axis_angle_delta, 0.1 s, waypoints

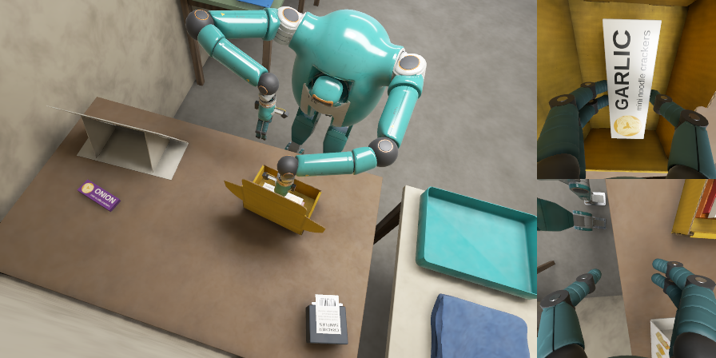R 332 -158 159, -1 1 -100, 99 14 -1, 71, tips 0 -44 145, 12 43 146, -12 44 147. L 527 16 56, 0 -1 -100, -100 -1 0, 50, tips 0 37 145, 12 -30 147, -12 -30 146. Base. Camera 1024 154 1146, -44 -18 -88, -46 89 5

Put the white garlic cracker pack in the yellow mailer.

right position: 0.1 0.0 0.0; rotation: -0.93 -0.32 0.17 0.6; gripper: 7.1; thumb: 0.0 0.0 0.0; index: 0.0 0.1 0.0; middle: 0.0 0.0 0.0
left position: 0.0 0.0 0.0; gripper: 5.0; thumb: 0.0 0.2 0.0; index: 0.0 0.0 0.0; middle: 0.0 -0.1 0.0
base: 0.0 0.0 0.0
